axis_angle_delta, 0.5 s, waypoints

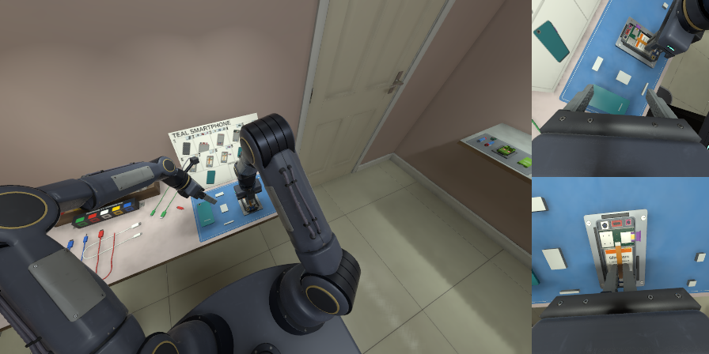R 486 -143 26, 0 0 -100, 1 -100 0, 8. L 527 26 119, -2 -43 -90, -91 -37 19, 96. Base. Head -24 50. Camera 44 -31 736, 59 -26 -77, -40 -92 0

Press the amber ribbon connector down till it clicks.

right position: 0.0 0.0 0.0; gripper: 0.8
left position: 4.6 -10.2 -3.7; rotation: -0.38 -0.45 -0.81 16.4
base: 0.0 0.0 0.0
